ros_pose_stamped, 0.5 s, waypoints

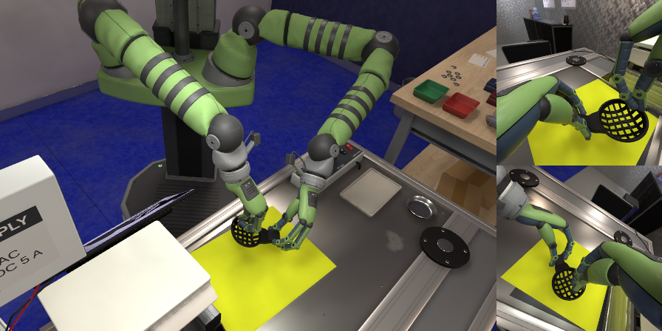R 645 244 927, -22 -14 -97, 68 69 -25, 0, tips 15 40 145, 23 49 144, 6 51 143. L 641 335 859, 16 -54 -83, -96 -29 1, 29, tips 16 -18 147, 23 -60 144, 7 -63 145. Camera 1203 211 1625, -73 4 -68, -2 100 8
right_pose: {position: {x: 0.6455, y: 0.2438, z: 0.9267}, orientation: {x: -0.379, y: -0.916, z: 0.107, w: 0.075}}
right_gripper: {position: 0.0000}
right_thumb: {thumb_x: 0.0148, thumb_y: 0.0400, thumb_z: 0.1450}
right_index: {index_x: 0.0227, index_y: 0.0493, index_z: 0.1438}
right_middle: {middle_x: 0.0059, middle_y: 0.0507, middle_z: 0.1433}
left_pose: {position: {x: 0.6409, y: 0.3354, z: 0.8593}, orientation: {x: 0.768, y: -0.571, z: 0.233, w: 0.177}}
left_gripper: {position: 0.0287}
left_thumb: {thumb_x: 0.0158, thumb_y: -0.0182, thumb_z: 0.1468}
left_index: {index_x: 0.0228, index_y: -0.0603, index_z: 0.1444}
left_middle: {middle_x: 0.0067, middle_y: -0.0634, middle_z: 0.1449}

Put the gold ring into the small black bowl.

right_pose: {position: {x: 0.6467, y: 0.2567, z: 0.9010}, orientation: {x: -0.367, y: -0.925, z: -0.059, w: 0.082}}
right_thumb: {thumb_x: 0.0159, thumb_y: 0.0474, thumb_z: 0.1438}
right_index: {index_x: 0.0219, index_y: 0.0443, index_z: 0.1418}
right_middle: {middle_x: 0.0059, middle_y: 0.0479, middle_z: 0.1424}
left_pose: {position: {x: 0.6409, y: 0.3335, z: 0.8597}, orientation: {x: 0.768, y: -0.570, z: 0.234, w: 0.177}}
left_gripper: {position: 0.0138}
left_thumb: {thumb_x: 0.0158, thumb_y: -0.0291, thumb_z: 0.1468}
left_index: {index_x: 0.0223, index_y: -0.0521, index_z: 0.1418}
left_middle: {middle_x: 0.0065, middle_y: -0.0579, middle_z: 0.1430}
